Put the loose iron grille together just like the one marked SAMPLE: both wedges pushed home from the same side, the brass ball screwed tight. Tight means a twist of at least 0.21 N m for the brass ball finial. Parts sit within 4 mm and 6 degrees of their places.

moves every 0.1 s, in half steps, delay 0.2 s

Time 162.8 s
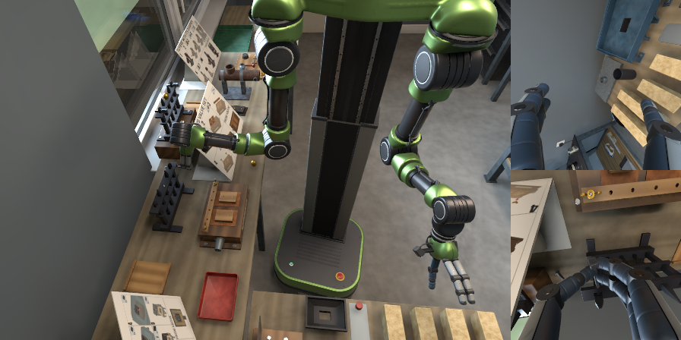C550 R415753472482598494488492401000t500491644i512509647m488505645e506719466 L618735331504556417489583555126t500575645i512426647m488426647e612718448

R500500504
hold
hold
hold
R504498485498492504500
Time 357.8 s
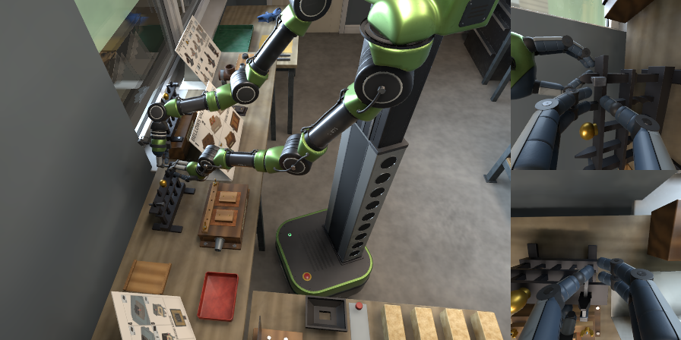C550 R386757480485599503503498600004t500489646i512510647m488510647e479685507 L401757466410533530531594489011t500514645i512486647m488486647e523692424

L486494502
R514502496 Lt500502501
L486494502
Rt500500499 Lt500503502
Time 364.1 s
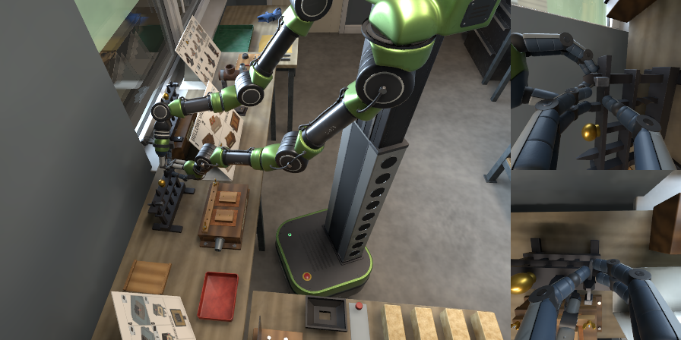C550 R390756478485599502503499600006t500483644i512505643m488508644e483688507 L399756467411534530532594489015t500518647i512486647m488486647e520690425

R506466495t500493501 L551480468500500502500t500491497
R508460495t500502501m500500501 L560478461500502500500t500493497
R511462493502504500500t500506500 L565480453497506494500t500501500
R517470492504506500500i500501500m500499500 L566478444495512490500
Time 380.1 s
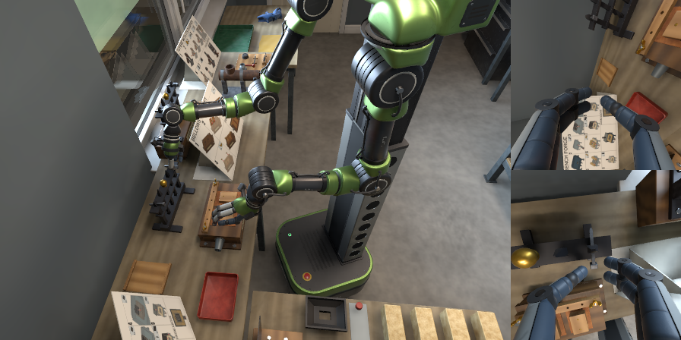C550 R403750473488598516517486598022t500480645i512520647m488518647e496695504 L458731388417554487552584515012t500515646i512486647m488486647e577703411

R452462415499494524500 L572464385502458500500
R444472397497494528500 L572464385500458500500
R439484388497494530500 L570466390500460498500
R437494386497494530500 L565468396500462498500
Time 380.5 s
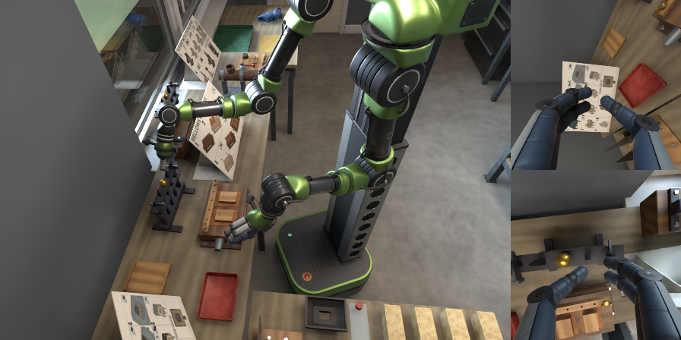C550 R396741462478596515516489598023t500480645i512520647m488519647e494693501 L471725368422555469547583528012t500515646i512486647m488486647e581703415

R437502386498494532500 L554474420500470500500
R437508388496492533500 L538480443500478500500
R442512392495492531500 L521488470
R447518401495494527500
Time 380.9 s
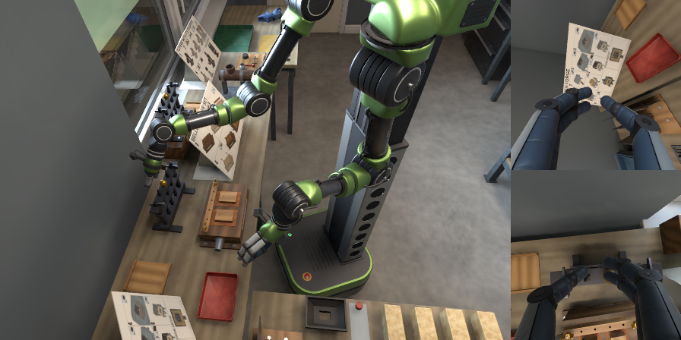C550 R385740442460591512514493599023t500480645i512519647m488519647e488688492 L482720350431555454541583538012t500515646i512486647m488486647e579703418

R464530428496496519500
R483542456
R500550482498498500500
R508550495498498496500
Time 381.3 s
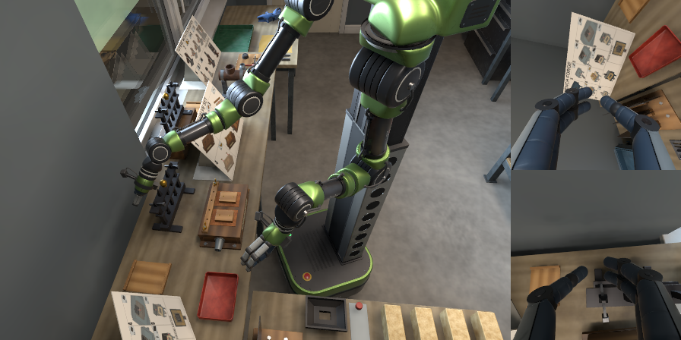C550 R376744426448585509511496599023t500480645i512519647m488519647e481679482 L483719347433555451540583539012t500515646i512486647m488486647e578703418

R508542501
R506534503
R502522502
R502514504
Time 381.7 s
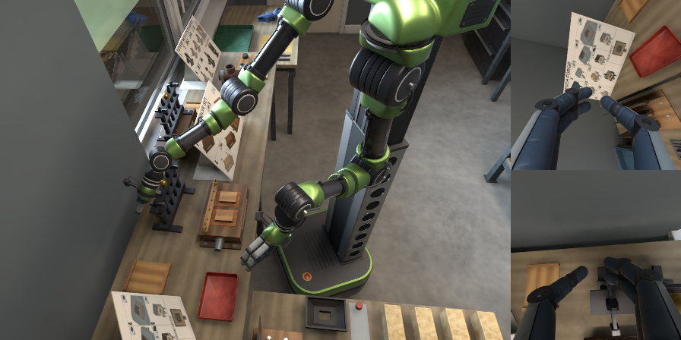C550 R376753424449585508511497599023t500480645i512519647m488519647e476674479 L483719348433555451540583539012t500515646i512486647m488486647e578703418

R502504502
hold
hold
R504498504
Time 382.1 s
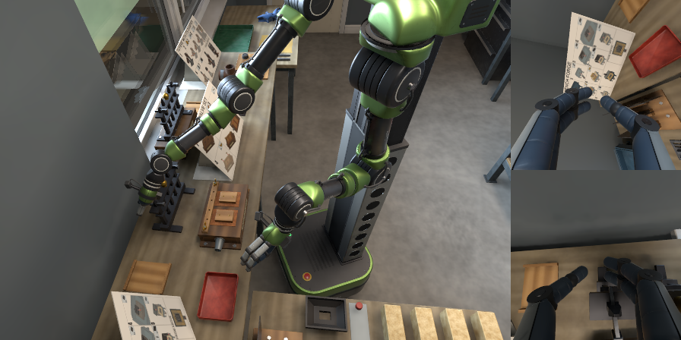C550 R376756424449586508510497599023t500480645i512519647m488519647e474671478 L483719348433555451540583539012t500515646i512486647m488486647e578703418

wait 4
R505496506
hold
hold
hold
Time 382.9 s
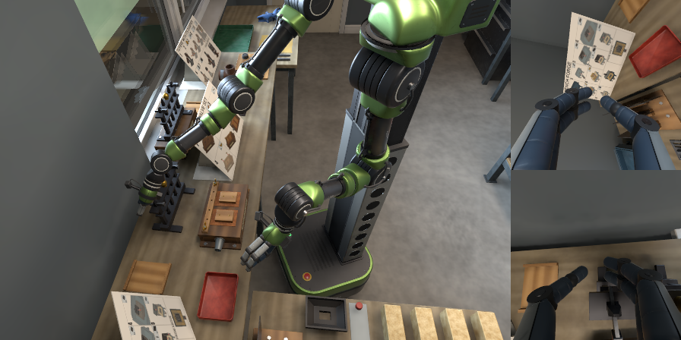C550 R376756424449586508510497599023t500480645i512519647m488519647e474672478 L483719348433555451540583539012t500515646i512486647m488486647e578703418

hold
R506498501
R510498501
R512498501
R510496501
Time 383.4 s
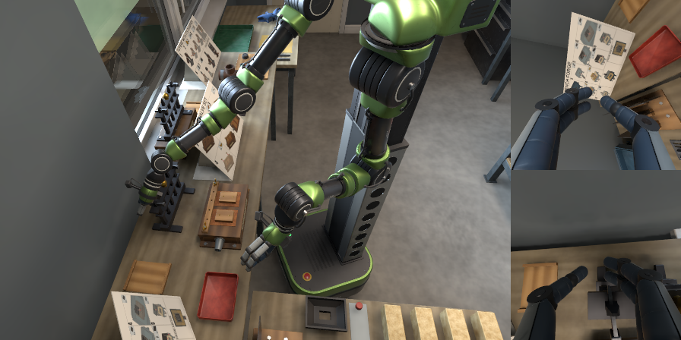C550 R376756424449586508510497599023t500480645i512519647m488519647e475672478 L483719348433555451540583539012t500515646i512486647m488486647e578703418

R510498501
R508498503
R508498501
R508498501
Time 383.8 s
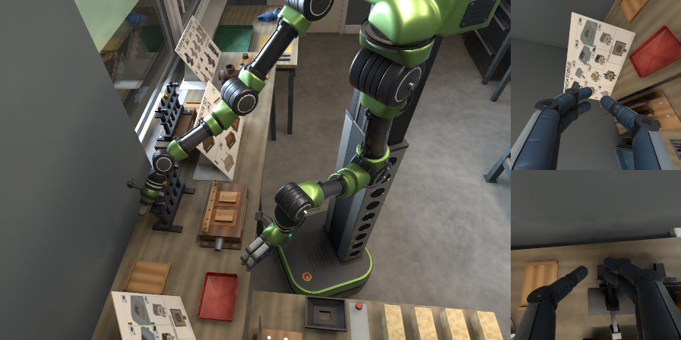C550 R378756424449586508510497599023t500480645i512519647m488519647e477675479 L483719348433555451540583539012t500515646i512486647m488486647e578703418

R508498501
R508498503
hold
hold
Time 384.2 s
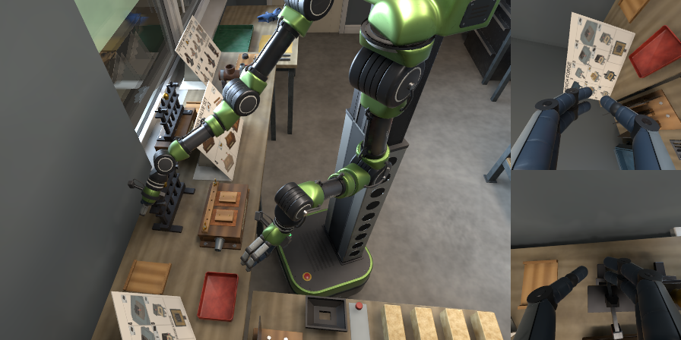C550 R379756424449586508510497599023t500480645i512519647m488519647e478676479 L483719348433555451540583539012t500515646i512486647m488486647e578703418

hold
hold
hold
hold
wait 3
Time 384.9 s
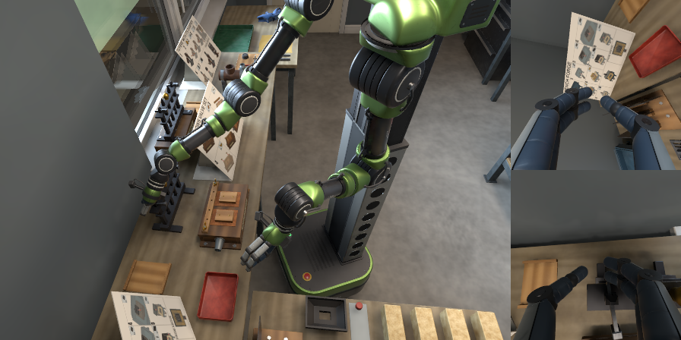C550 R379756424449586508510497599023t500480645i512519647m488519647e479677480 L483719348433555451540583539012t500515646i512486647m488486647e578703418

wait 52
R500496502
R498490502
R494480503
R494466503
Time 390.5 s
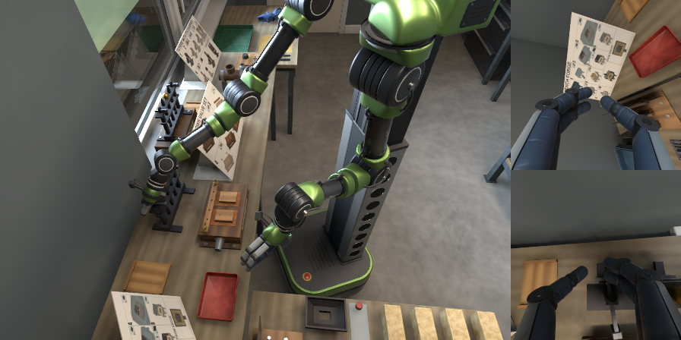C550 R379756424449586508510497599023t500480645i512519647m488519647e479677480 L483719348433555451540583539012t500515646i512486647m488486647e578703418

R500452502
R510442501
R538450498500502502500
R568466497499504506500
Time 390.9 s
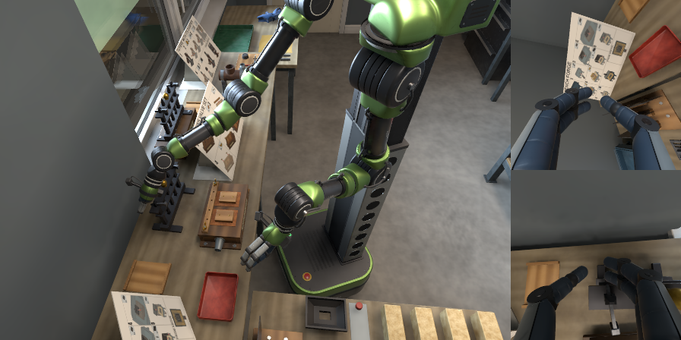C550 R378751424449586508510497599023t500480645i512519647m488519647e479678481 L483719348433555451540583539012t500515646i512486647m488486647e578703418

R598486493499504508500
R612498492499506508500
R608510490499506508500
R596520491499504508500
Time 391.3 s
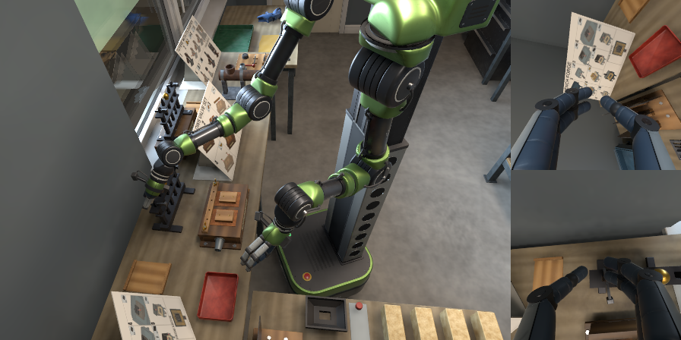C550 R387744423447584508512498599023t500480645i512519647m488519647e491687485 L483719348433555451540583539012t500515646i512486647m488486647e578703418

R568538495
R540552498
R516556500
R504548504
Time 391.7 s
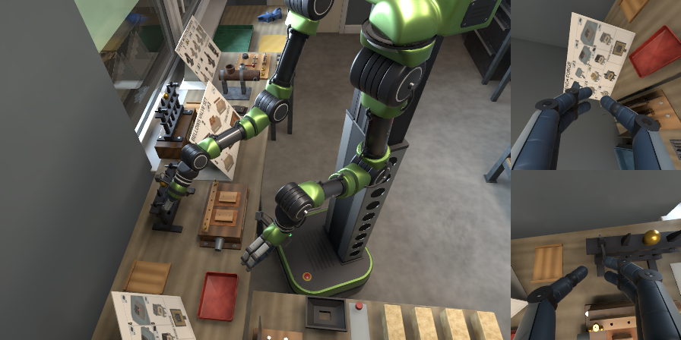C550 R404748422443582509514500599023t500480645i512519647m488519647e505695489 L483719348432555451540583539012t500515646i512486647m488486647e578703418

R500532504
R500518504
hold
R502502502
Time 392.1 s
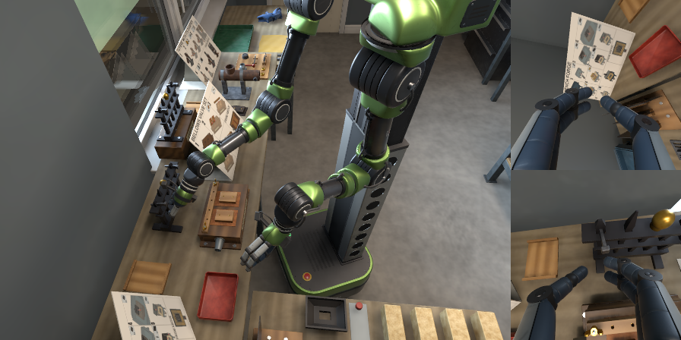C550 R406757422443582509514499599023t500480645i512519647m488519647e506696489 L483719348433555451540583539012t500515646i512486647m488486647e578703418

hold
hold
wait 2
R500498502
R500498500
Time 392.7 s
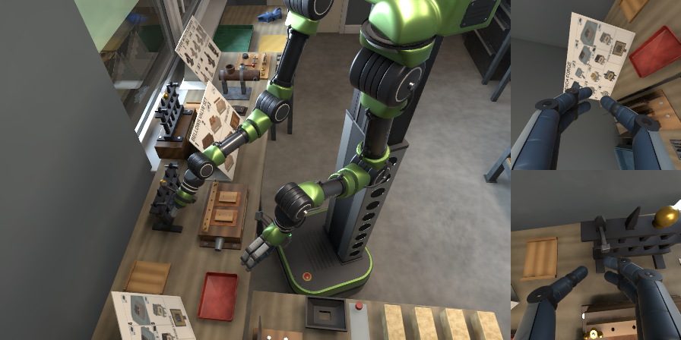C550 R406758422443582509514500599023t500480645i512519647m488519647e505695489 L483719348433555451540583539012t500515646i512486647m488486647e578703418

hold
R500500500
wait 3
R498500504
R494500505
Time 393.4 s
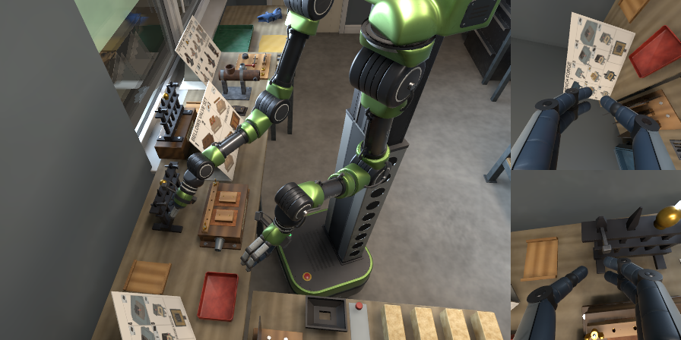C550 R406758421443582509514500599023t500480645i512519647m488519647e505695489 L483719348433555451540583539012t500515646i512486647m488486647e578703418

R492500505
R494498503
R496498500
R496498498
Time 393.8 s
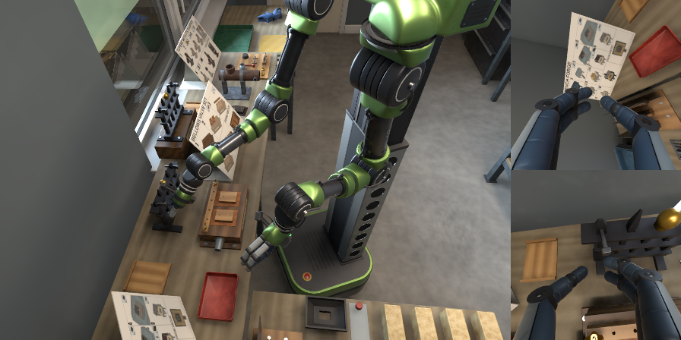C550 R404758422443582509515500599023t500480645i512519647m488519647e504695489 L483719348433555451540583539012t500515646i512486647m488486647e578703418

R496498498
R496498498
R496498498
R494498499
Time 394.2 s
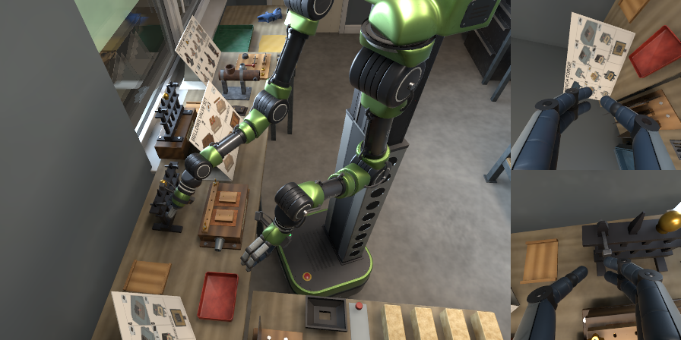C550 R403758421443582509514500599023t500480645i512519647m488519647e503694488 L483719348433555451540583539012t500515646i512486647m488486647e578703418

hold
R498498500
R500500502
hold
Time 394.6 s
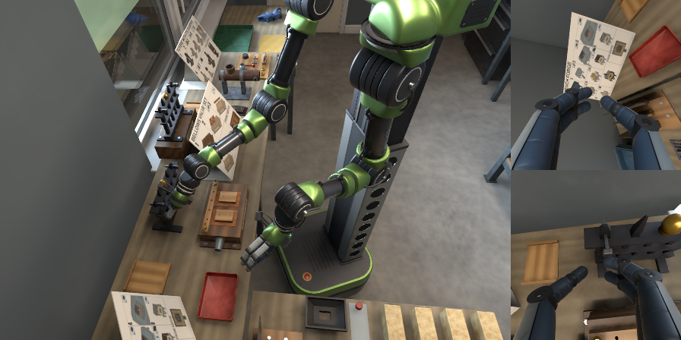C550 R402758421443582509514500599023t500480645i512519647m488519647e502694487 L483719348433555451540583539012t500515646i512486647m488486647e578703418

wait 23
R500498502
hold
R498498502
hold
hold
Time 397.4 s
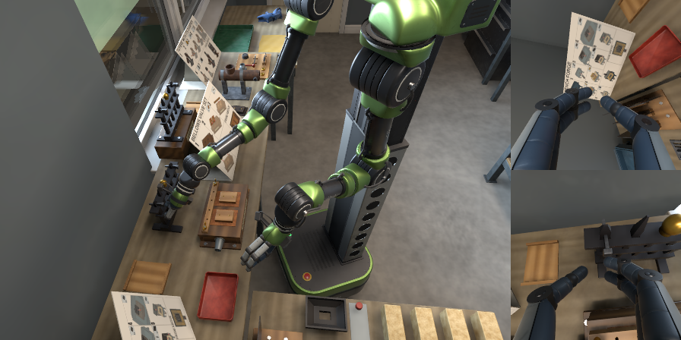C550 R402758421443582509514500599023t500480645i512519647m488519647e502693487 L483719348433555451540583539012t500515646i512486647m488486647e578703418

hold
R500498502
hold
hold
R500498502
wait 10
Ri500499500
hold
hold
hold
hold
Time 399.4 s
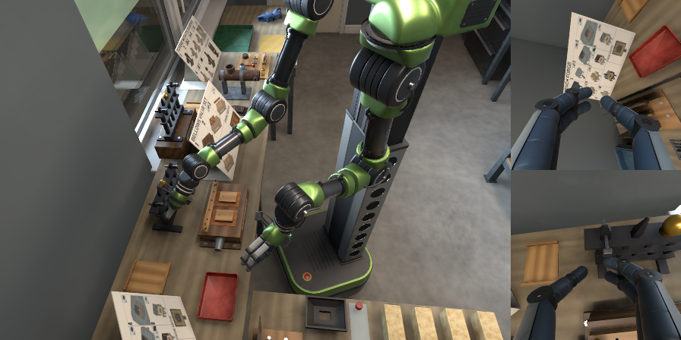C550 R401758421443582509514500599022t500480645i512519647m488519647e501693487 L483719348433555451540583539012t500515646i512486647m488486647e578703418

hold
hold
hold
hold
Ri500500499
hold
hold
Ri500501500
hold
Ri500501501
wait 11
Ri500501501
hold
hold
hold
hold
hold
hold
Ri500500499
R500498502
R498498502
R496498502
hold
hold
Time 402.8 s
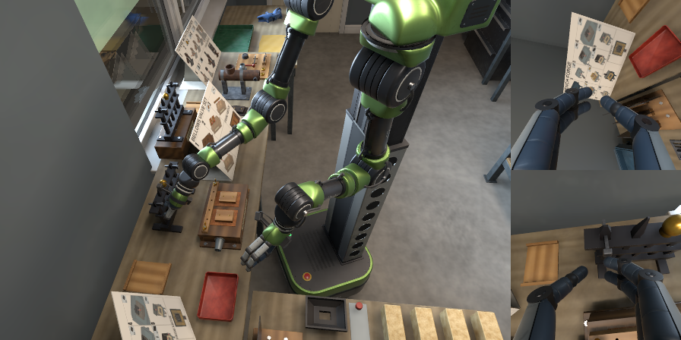C550 R401758421443582509514500599023t500480645i512519646m488519647e501693487 L483719348433555451540583539012t500515646i512486647m488486647e578703418

Ri500500501
hold
hold
hold
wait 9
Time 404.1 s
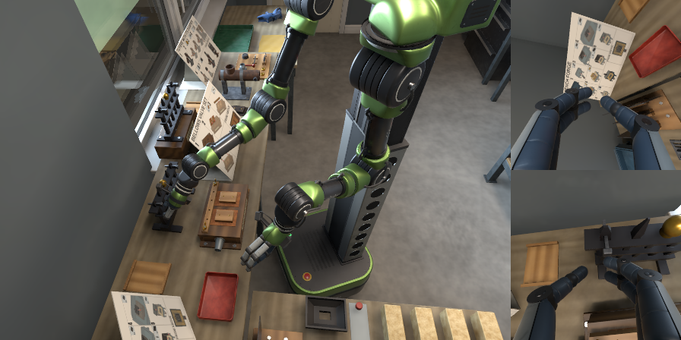C550 R401758421443582509514500599022t500480645i512519647m488519647e501693487 L483719348433555451540583539012t500515646i512486647m488486647e578703418

hold
Ri500500499
hold
hold
hold
hold
hold
Ri500500501
hold
hold
hold
hold
hold
Ri500501500
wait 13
R500498502
R498498502
hold
hold
hold
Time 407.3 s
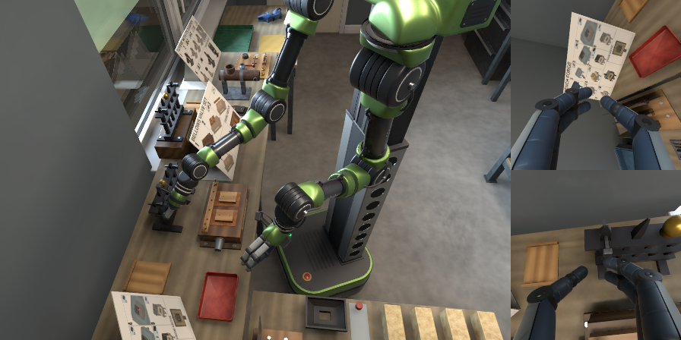C550 R401758421443582509514500599022t500480645i512519647m488519647e501693487 L483719348433555451540583539012t500515646i512486647m488486647e578703418

hold
R500498502i500501501
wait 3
Ri500501500
hold
hold
R496500502
R492504505
R490506505
R490506505
Ri500502501
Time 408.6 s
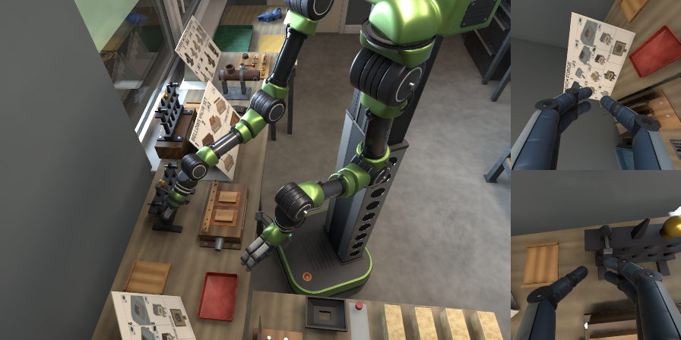C550 R400758421443582509514499599022t500480645i512519646m488519647e500692486 L483719348433555451540583539012t500515646i512486647m488486647e578703418

hold
R492502503
Ri500503502
hold
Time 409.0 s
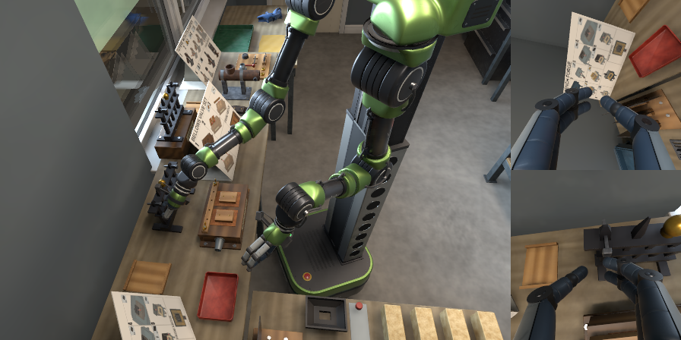C550 R400759421443582509515499599022t500480645i512518646m488519647e499692486 L484719347432555451540583539012t500515646i512486647m488486647e578703417

hold
R496500502i500504502
R502498502i500504503
R506496501
R510494501
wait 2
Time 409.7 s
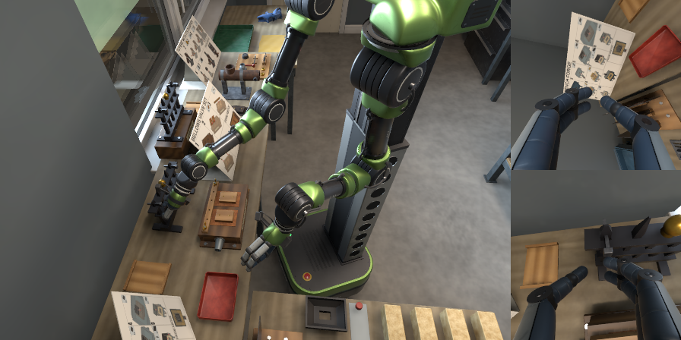C550 R400759421443582509515499599022t500480645i512519647m488519647e500692486 L483719347433555451540583539012t500515646i512486647m488486647e578703417

hold
Ri500501500
Ri500500499
hold
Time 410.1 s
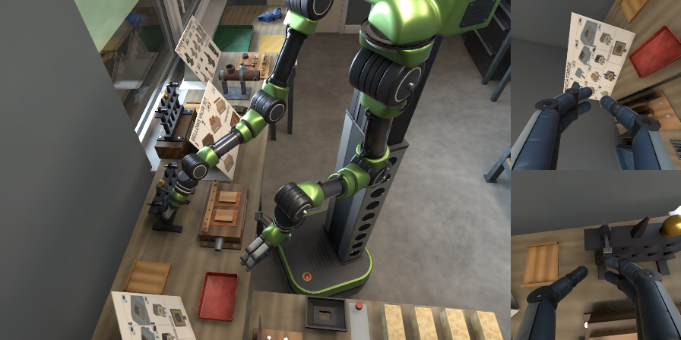C550 R401758421443582509515500599023t500480645i512521648m488519647e501693487 L483719348433555451540583539012t500515646i512486647m488486647e578703418

Ri500499499
Ri500499499
Ri500498499
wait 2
Ri500499500
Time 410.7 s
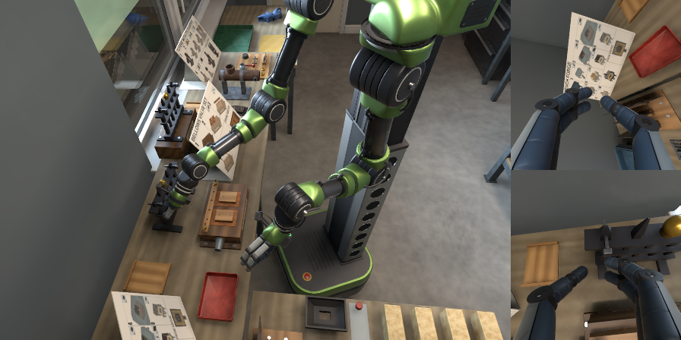C550 R401758421443582509515500599023t500480645i512520647m488519647e501693487 L483719348433555451540583539012t500515646i512486647m488486647e578703418

Ri500498500
hold
hold
hold
hold
hold
hold
hold
Ri500501500
hold
hold
hold
hold
hold
hold
hold
hold
hold
hold
hold
hold
hold
Ri500501500
hold
hold
Ri500501501
hold
hold
hold
Ri500501500
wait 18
Ri500500499
Ri500500499
Ri500501500
Ri500500501
hold
hold
hold
R504496502
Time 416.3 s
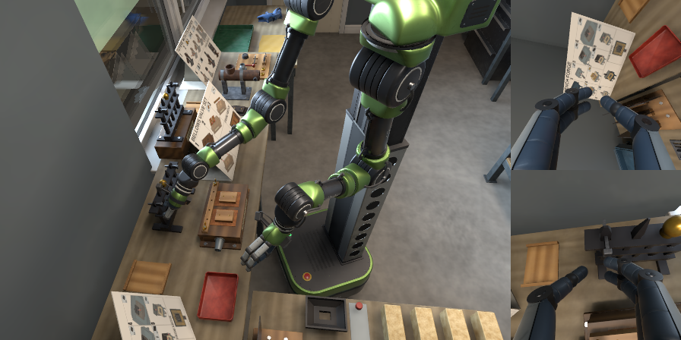C550 R401758421443582509514500599022t500480645i512519647m488519647e501693487 L483719348433555451540583539012t500515646i512486647m488486647e578703418

R508492501
R512478501
R512462501
R508444501
R498432502
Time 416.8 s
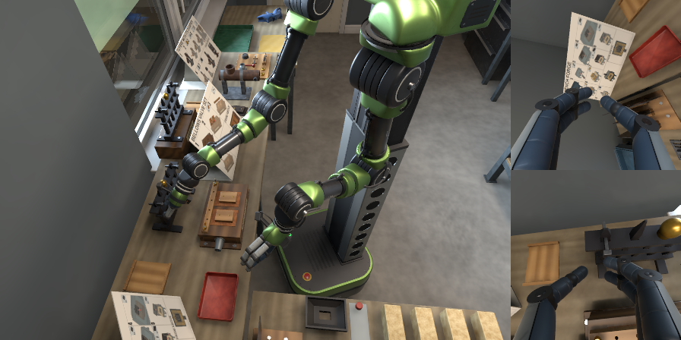C550 R402756421443582509514500599022t500480645i512519647m488519647e502694487 L483719348433555451540583539012t500515646i512486647m488486647e578703418

R473436507498500502500
R443452512496502504500
R415470517494500505500
R399482519495500507500
